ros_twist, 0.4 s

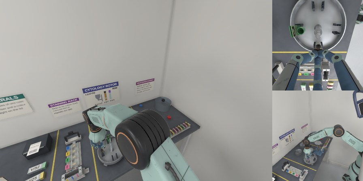R 465 383 114, 1 1 -100, -99 13 0, 0, tips 0 -7 147, 7 4 147, -8 5 147. Base. Head -5 30. Camera 64 202 720, 87 -8 -49, -9 -100 0

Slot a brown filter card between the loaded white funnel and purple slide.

twist: {linear: {x: -0.001, y: 0.000, z: -0.007}, angular: {x: 0.00, y: 0.00, z: 0.00}}
gripper: {position: 0.000}
thumb: {thumb_x: 0.000, thumb_y: 0.000, thumb_z: 0.000}
index: {index_x: 0.000, index_y: 0.000, index_z: 0.000}
middle: {middle_x: 0.000, middle_y: 0.000, middle_z: 0.000}
cmd_vel: {linear: {x: 0.000, y: 0.000}, angular: {z: 0.000}}
head: {pan: 0.00, tilt: 0.00}
